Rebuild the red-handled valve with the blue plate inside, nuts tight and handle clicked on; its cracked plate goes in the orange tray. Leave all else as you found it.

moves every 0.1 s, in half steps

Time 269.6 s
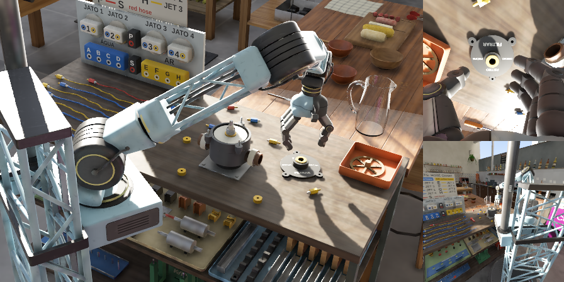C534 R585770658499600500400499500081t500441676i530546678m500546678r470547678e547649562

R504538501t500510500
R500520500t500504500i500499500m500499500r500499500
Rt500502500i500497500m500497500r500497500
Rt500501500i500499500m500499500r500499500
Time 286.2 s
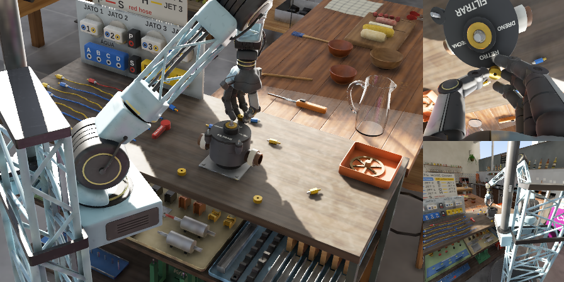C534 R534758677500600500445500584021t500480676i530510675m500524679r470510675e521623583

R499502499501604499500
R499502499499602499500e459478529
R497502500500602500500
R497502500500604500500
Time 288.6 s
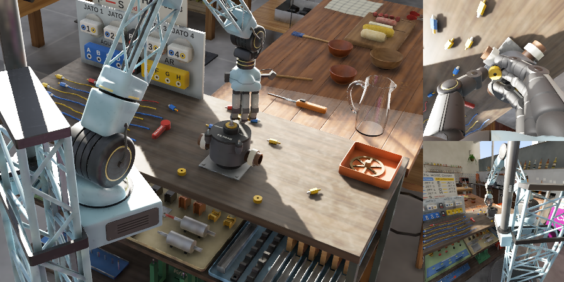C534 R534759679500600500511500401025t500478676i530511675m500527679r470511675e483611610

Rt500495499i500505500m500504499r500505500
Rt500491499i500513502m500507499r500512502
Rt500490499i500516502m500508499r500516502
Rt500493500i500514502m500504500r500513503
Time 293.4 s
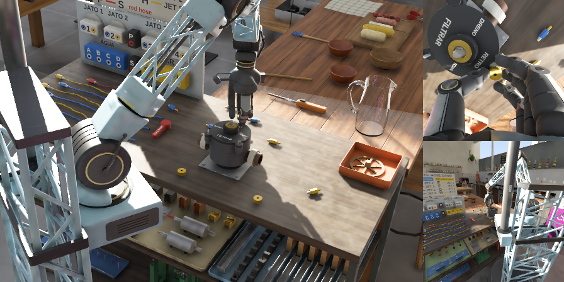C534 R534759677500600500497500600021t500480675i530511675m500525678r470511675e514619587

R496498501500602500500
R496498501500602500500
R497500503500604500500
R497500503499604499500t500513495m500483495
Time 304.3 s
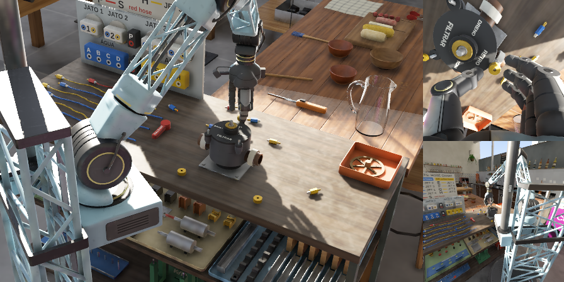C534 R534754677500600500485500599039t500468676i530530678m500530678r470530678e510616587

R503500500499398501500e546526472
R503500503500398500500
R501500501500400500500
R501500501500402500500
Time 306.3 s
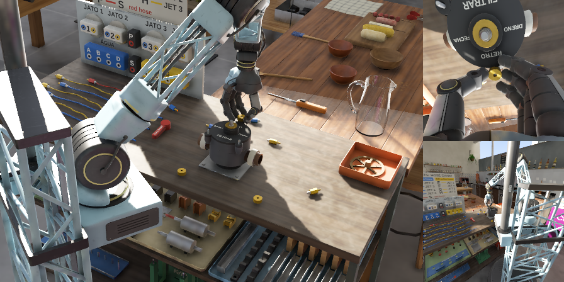C534 R534759677500600500434500575023t500479675i530516676m500525678r470517676e520622584

R499498499500604500500t500514495i500496499m500488497r500496499
R497500500500604500500t500516494i500496499m500486496r500496499
R497498500499604499500i500497499r500497499
R496498501499604499500t500516494i500497499m500483495r500497499
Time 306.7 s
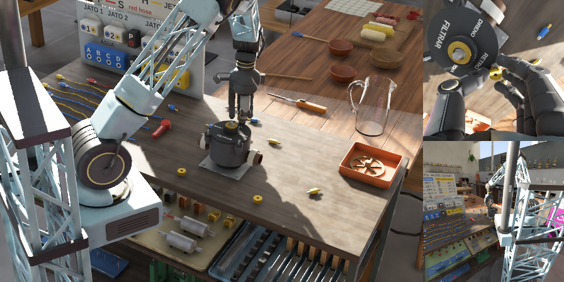C534 R534759677500600500501500600022t500481675i530512675m500526679r470513675e511618589

R497500503499604499500t500514494m500483495
R499500501501604499500t500513495i500499500m500484495r500499500e463486525
R499500501501602499500t500512496i500500501m500485496r500500501
R499498501500602500500t500511496i500501501r500501501
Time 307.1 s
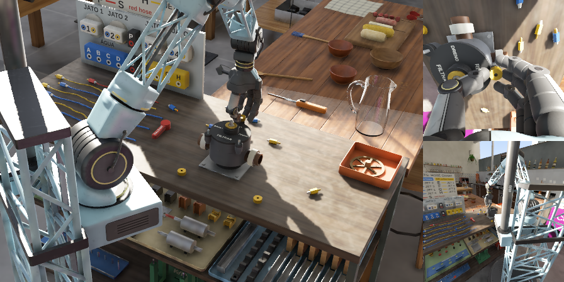C534 R533759677500600501567500574022t500481675i530511676m500526679r470512675e503614595

R500500503497604500500t500509497i500502501m500487497r500502501
R500500503499604499500t500508498m500488497r500502501
R500500503500604500500t500506498i500503501m500489497r500503501
R501500501500604500500t500505498i500503501m500490497r500503501
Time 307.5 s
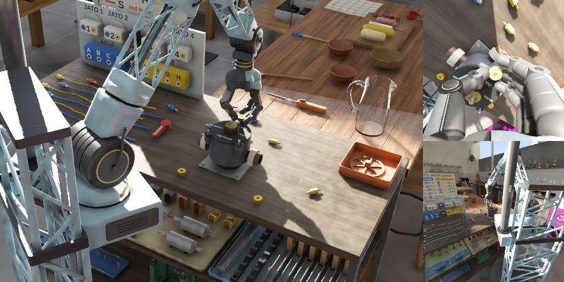C534 R533759678500600500600500510023t500480676i530514676m500526679r470514676e495612601

R501500501500604500500t500504499i500503501r500503501e470496524
R501500501499602499500t500503499i500503501m500491498r500503501
R500500500499602499500t500505498i500501500m500489497r500501500
R501500501500602500500t500506498
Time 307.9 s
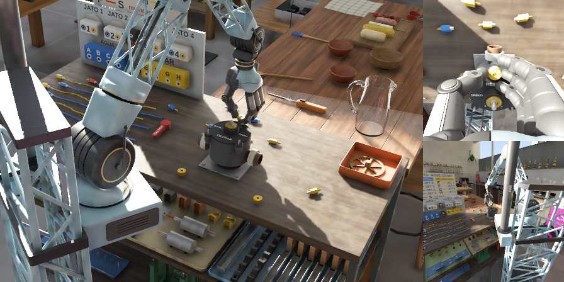C534 R534759678500600500581500441023t500479676i530516677m500525679r470517677e488612606

R500500500500596500500t500508497i500499499r500499499
R501500499500584500500t500507498m500490498r500499500
R500500500499556499500t500503499m500496499
R500500500499528499500t500499500i500501501m500501500r500501501
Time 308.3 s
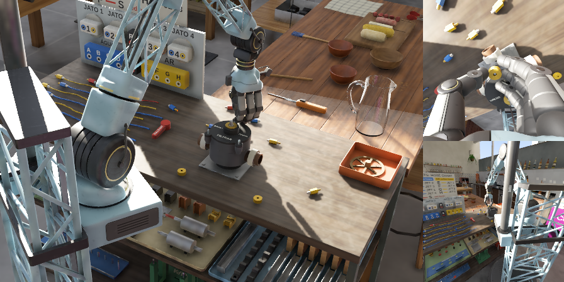C534 R534759679500600500542500409024t500478676i530515676m500525679r470516677e483612610

Ri500502501r500502500
Rt500499500m500501500
Rt500499500i500502500r500502500
Rt500497500i500503500m500502500r500503500
Rt500493499i500508500m500506499r500507500
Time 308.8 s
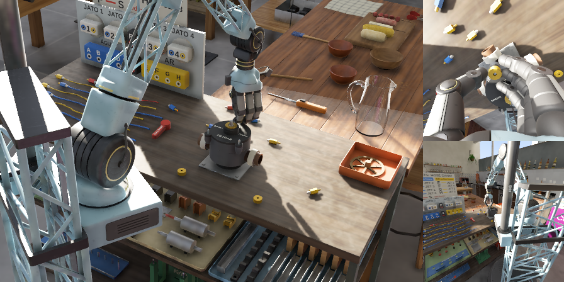C534 R534759679500600500541500409029t500476676i530518677m500528679r470519677e482612611

Rt500491500i500511501m500509499r500511501
Ri500510501m500505499
R499496499500494500500m500501499r500509501
R499486496500466500500m500498500r500508501
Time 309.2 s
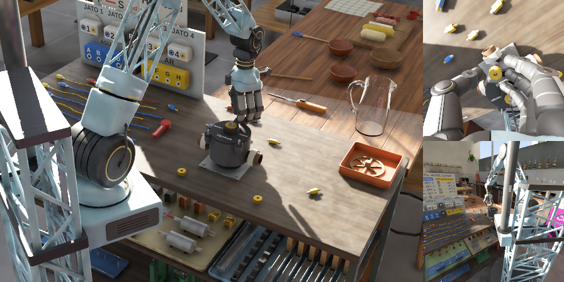C534 R534759679500600500544500410042t500468676i530529678m500533678r470527677e482612611

R499478496500436500500i500502500m500497500r500508501
R497476497501414501500m500497500r500504501e526490463
R499482499501404501500r500499500e531492464
R500490497500400500500e533496468
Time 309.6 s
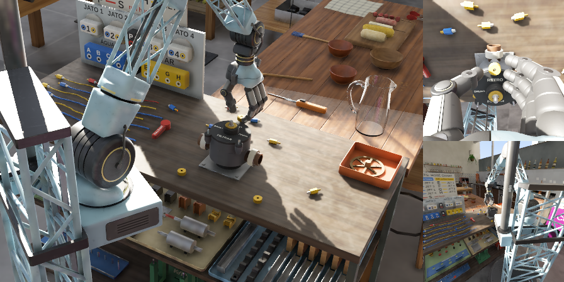C534 R534755678500600500587500452039t500468676i530530678m500531678r470532678e486610604

R500496497500398500500e530502473
R499500499499398501500
R500500497500398503500
R500500497501400501500
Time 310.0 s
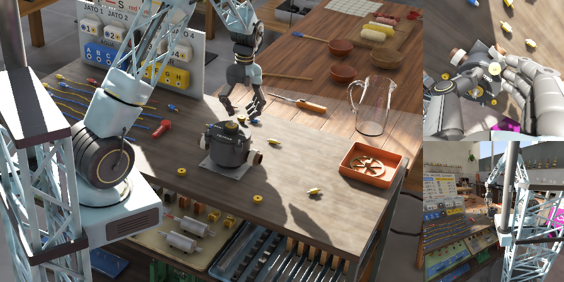C534 R533754678500600500598500521039t500468676i530530678m500530678r470531678e492610600

R501500496501400501500
R501500496500398500500
R503500497499398501500e540510472
R501500499499398501500
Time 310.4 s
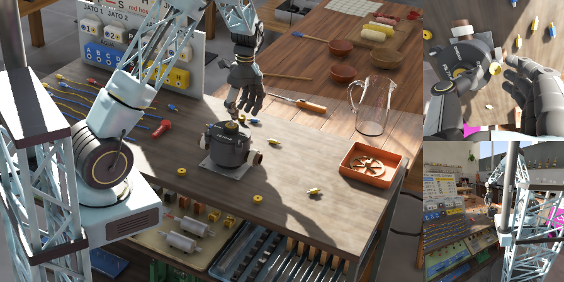C534 R534754677500600500560500580039t500468676i530530678m500530678r470531678e499612594

R503500500500400500500
R501500499500400500500
R501500499500400500500
R504500499499398501500e546522469
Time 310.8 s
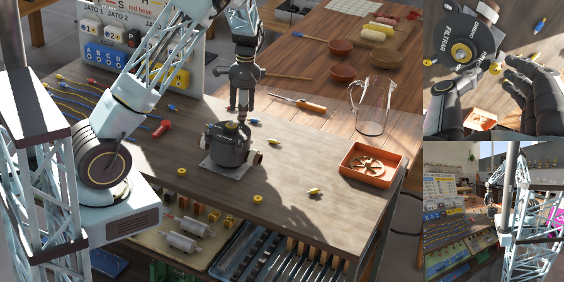C534 R534754677500600500493500600039t500468676i530530678m500530678r470531678e507614589

R503500500499398501500
R503502500500400503500
R501500501501400501500
R501500501500398500500
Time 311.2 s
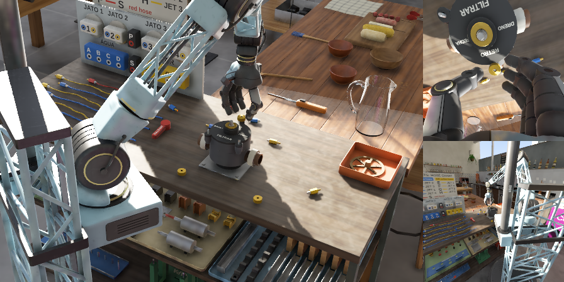C534 R534754677500600500429500570039t500468676i530530678m500530678r470531678e516619584

R501500501500402500500
R501500501500414500500e541528476
R501504501500434500500
R500516500500464500500
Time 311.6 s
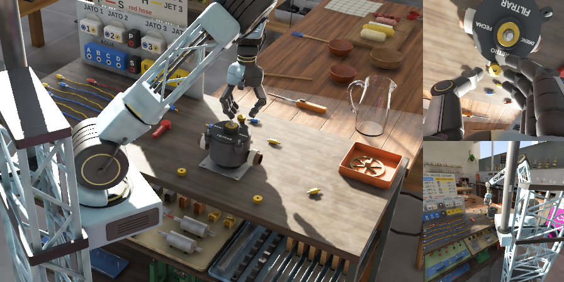C534 R535755677500600500403500522039t500468676i530530678m500530678r470531678e523624579

R499526501500488500500t500503500i500497500m500498500r500497500
R499524501t500507500i500494500m500494500r500494500
R501514499t500510500i500491500m500491500r500491500
R500506497t500511500i500489500m500489500r500489500
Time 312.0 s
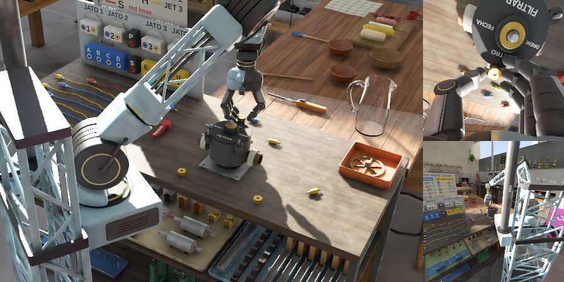C534 R535759678500600500402500520027t500475676i530524678m500525678r470524678e525627581

Rt500506500i500495500m500501500r500495500
Rt500501500i500495500m500502500r500495500
Rt500507497i500498499m500495498r500498499
R500502500t500516494i500493498m500488497r500494498
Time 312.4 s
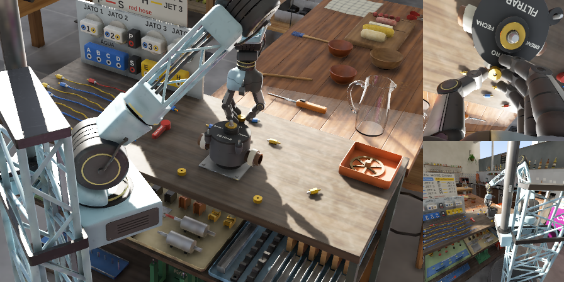C534 R535759677500600500402500521024t500478676i530518678m500526678r470518678e525626581

Rt500523490i500490496m500483495r500490496
R500500500500502500500t500522490
R497500500500530500500t500521490i500493497m500481494r500493497
R496500501500566500500t500520491i500497499
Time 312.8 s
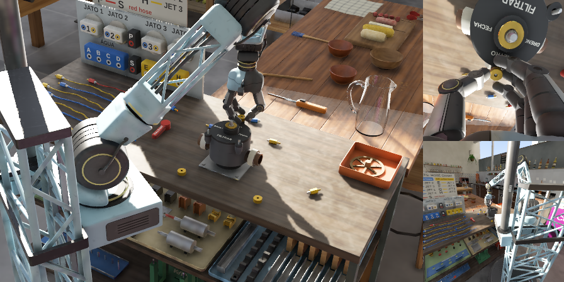C534 R535759677500600500406500533021t500482675i530508674m500527678r470509674e525626581

R494498500500592500500t500519492r500498500
R494498500500600500500
R494498500499602499500
R496500501499604499500t500518492i500501500r500501500e457474528
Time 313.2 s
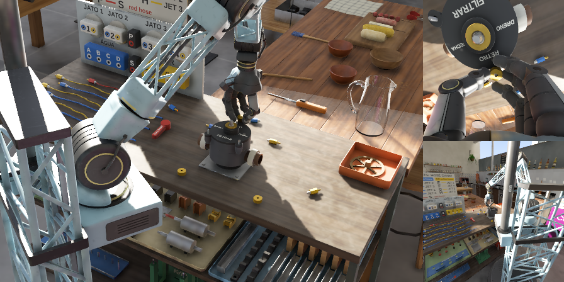C534 R534759677499600500449500586021t500482675i530507674m500527679r470507674e516620586

R496498501500606497500t500516494i500501501m500481495
R496498501501606499500t500515494i500502501m500482495r500502501
R497498503500606500500t500514494r500502501
R497500503500606500500r500502501
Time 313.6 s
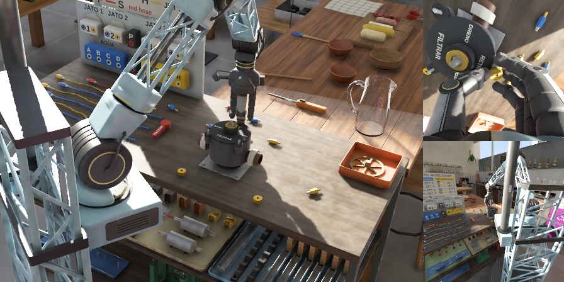C534 R534759677499600500520500598022t500482675i530509675m500527679r470509675e508616591

R499500504499606499500t500512495i500502501m500483495r500502501
R499500504499606499500e463488528
R500500503499604499500
R501500501500604500500r500501500
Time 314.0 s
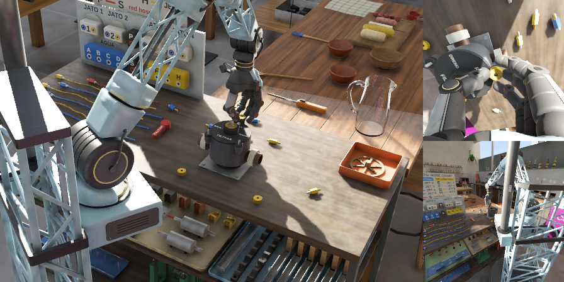C534 R533759677500600500581500559022t500481675i530510675m500526679r470511676e500613597

R500500503500604500500
R501498501500606500500
R501498501499606499500
R503498503499604499500t500513495m500483495r500499500
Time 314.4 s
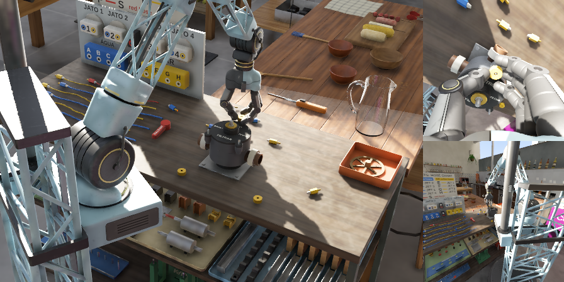C534 R533759678500600500599500489021t500481675i530511676m500526679r470511675e492612603

R503498503499604499500
R504498501500598500500e473498521
R504500501500588500500
R504500499500556500500
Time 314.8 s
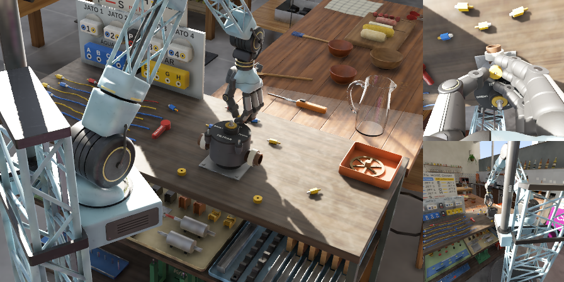C534 R533759678499600500573501431022t500481675i530511676m500526679r470510675e486612608

R503500500500524497500t500512495m500484495r500501500
R506500500
R506500500500500500500t500511496i500501500
hold
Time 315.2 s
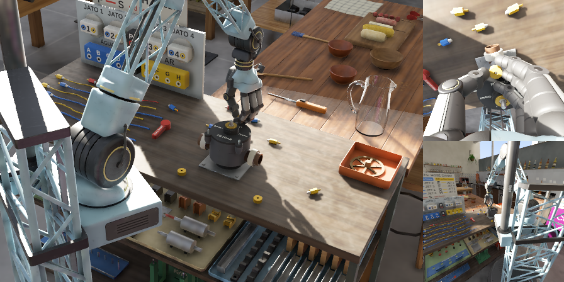C534 R533759678500600500569500428022t500481675i530511676m500526679r470511675e485611609

hold
R506500500500528500500
R506500500500552500500
R506500500500544500500
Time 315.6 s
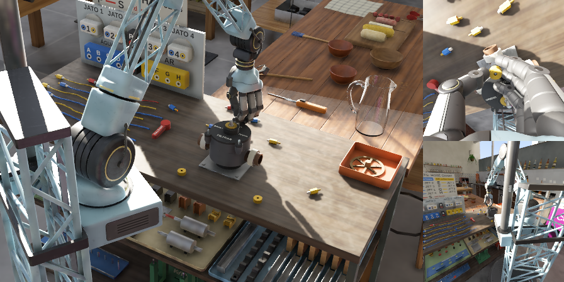C534 R534759679500600500552500414022t500480676i530511676m500525679r470511675e483612610

hold
R500500497500504500500
hold
hold
R500500497500498500500t500506498m500492498
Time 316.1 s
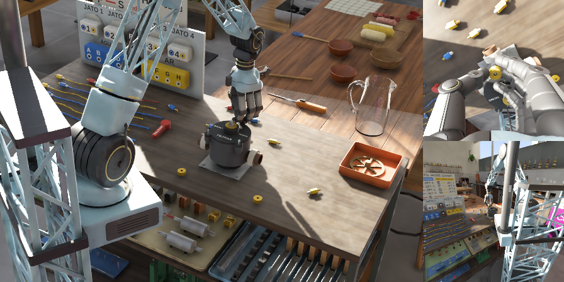C534 R534759679500600500548500412022t500480676i530511676m500525679r470511675e483612611

R500500497500496500500t500501500m500499500
Rt500499500i500501500m500501500r500501500
hold
Rt500499499i500502500m500501499r500502500
Ri500502500m500501499r500502500
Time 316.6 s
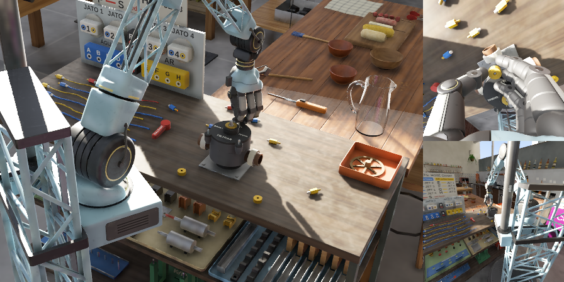C534 R534759678500600500550500413026t500478676i530513676m500527679r470513675e483611610

Rt500495500i500506501m500505500r500506501
Rt500490500i500512502m500507500r500512502
Rt500489500i500514502m500507500r500514502
Rt500493500i500512502m500504500r500512502
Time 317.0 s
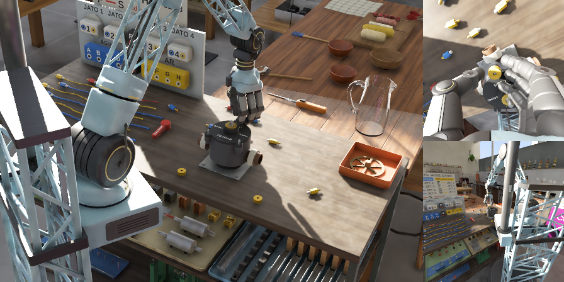C534 R534759678500600500550500413041t500469676i530525677m500534678r470524677e483612610

Rt500497500i500507501m500500499r500507501
R500490500500498500500m500498500r500504501
R501470499i500502500m500497500r500504501
R501444496500490500500m500497500r500503500
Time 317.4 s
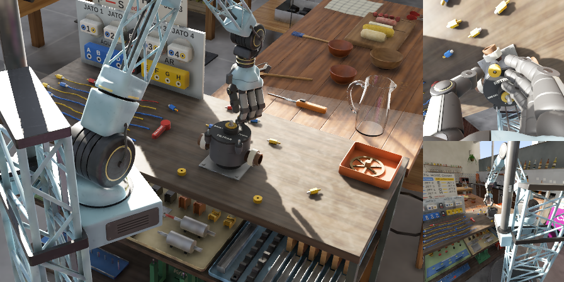C534 R534756678500600500551500414041t500467676i530529678m500532678r470530678e482611609

R501422493500478500500r500501500
R503404486500460500500
R505390473500446500500
R508394451500436500500
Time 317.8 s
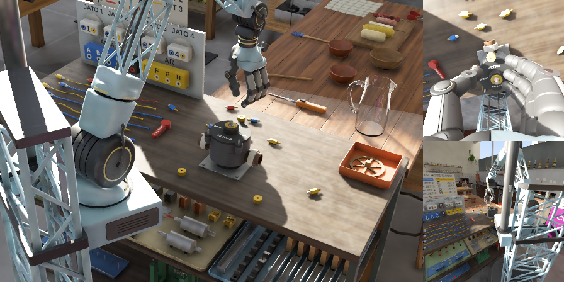C534 R534736675500600501574500433040t500467676i530530678m500531678r470530678e478603599

R512416424499430501500
R515452407499426501500
R517494400499426501500
R517526400499428501500
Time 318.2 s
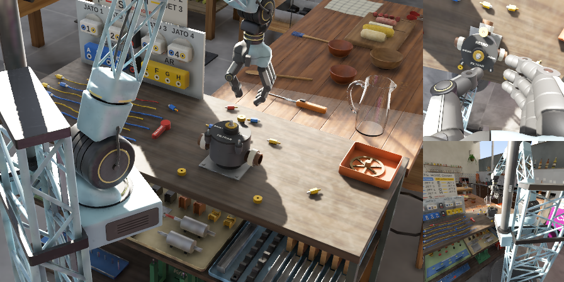C534 R538728656500600501598500478040t500467676i530530678m500531678r470530678e474597583

R517548403499426501500
R515560407499424501500
R514570411499424501500
R512578415500424500500
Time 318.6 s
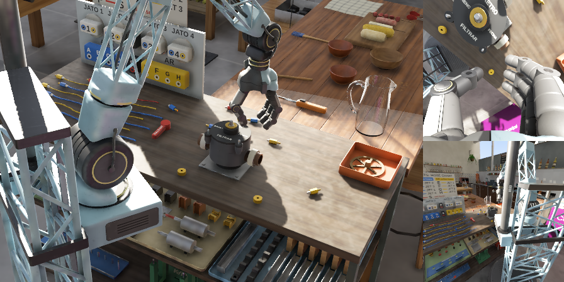C534 R541741638500600500595500531040t500467676i530530678m500531678r470530678e478596577

R514586417500424500500e548512475
R512590415500424500500
R514594417500428500500
R511598422500434500500
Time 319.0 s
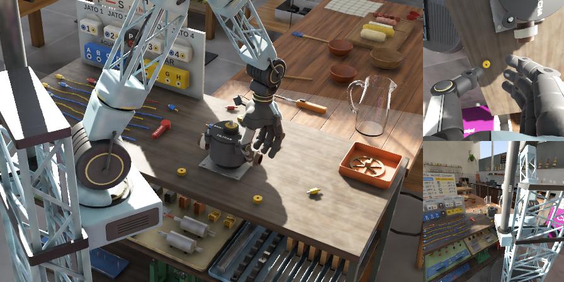C534 R544760621499600500567500574040t500467676i530530678m500531678r470530678e489599572

R509592432500446500500
R509582446499462499500
R506564463499478499500
R502548479
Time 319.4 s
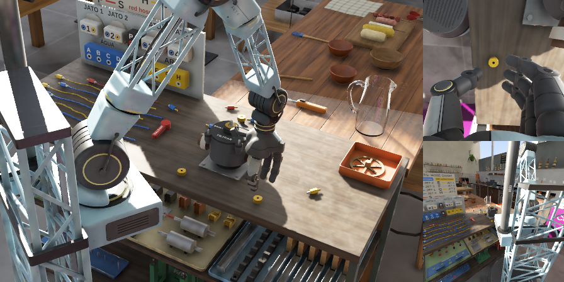C534 R546775611499600500547501588040t500467676i530530678m500531678r470530678e502606571

R500530492
R500514497501500499500
R500502500
hold
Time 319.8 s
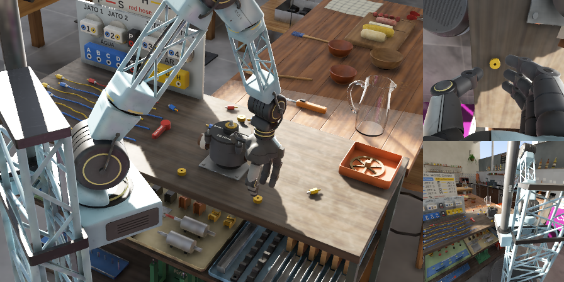C534 R546778610500600500547500588040t500467676i530530678m500531678r470530678e505608572

hold
R500514503
R500530503
R501546501
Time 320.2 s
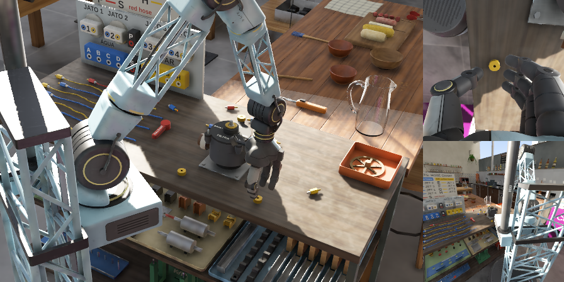C534 R546782611500600500547500588040t500467676i530530678m500531678r470530678e506609574

R500552500t500502500i500498500m500498500r500498500
R500544500t500506500i500495500m500495500r500494500
R500532500t500509500i500491500m500492500r500491500
R500514500t500507500i500494500m500490500r500495500
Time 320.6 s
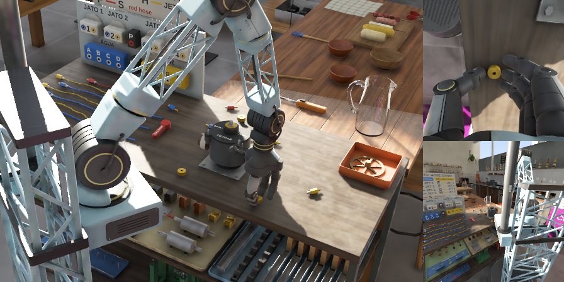C534 R546790611500600500547500588028t500473676i530524678m500525678r470524678e512615578

Rt500505500i500495500m500495500r500494500
R500500500t500502500i500495500m500499500r500495500
Rt500507498i500497499m500497499r500496499
R500500500t500514495i500494498m500493498r500495498
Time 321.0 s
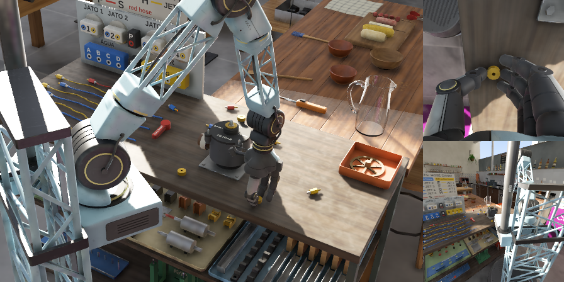C534 R546790611500600500547500588024t500476676i530519678m500523679r470519678e513615579

Rt500519492i500493497m500489496r500493497
Rt500516493
Rt500515494i500494498m500483494r500494498
Rt500512496m500480494
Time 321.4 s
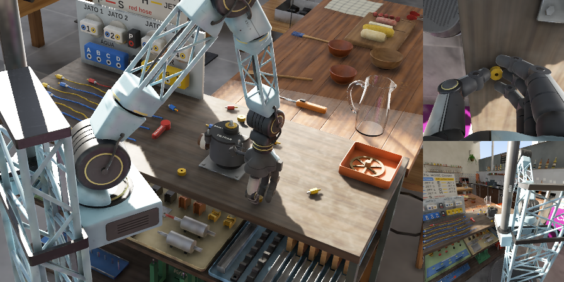C534 R546790611500600500547500588021t500483673i530512675m500527679r470512675e513615579

R500492500t500511497
R500480500m500479493
R499462501500494500500t500512496r500499500
R497444503499482501500
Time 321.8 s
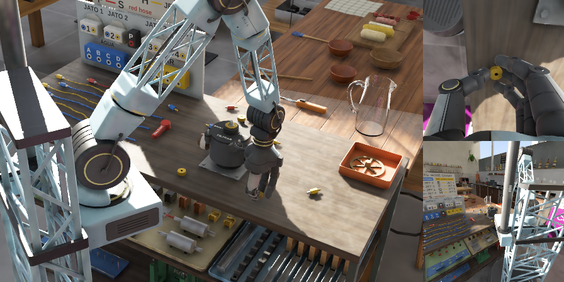C534 R546785611500600500544500590021t500482674i530511675m500527679r470510675e510613577

R496432507499458501500
R491426517500430500500i500499500m500478493r500499500
R487428524500408500500
R484434530500398500500
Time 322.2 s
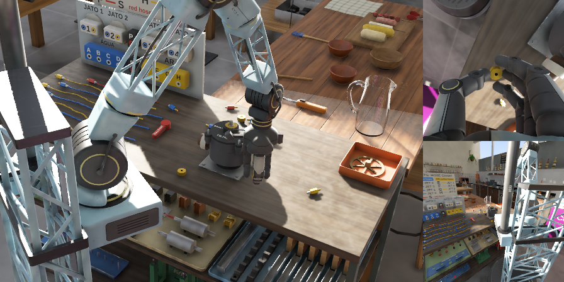C534 R544770614501600500494500600021t500482675i530510675m500527679r470510675e502605567

R483442534500396503500
R483448537500394503500
R481452538500394503500
R478454541500394500500
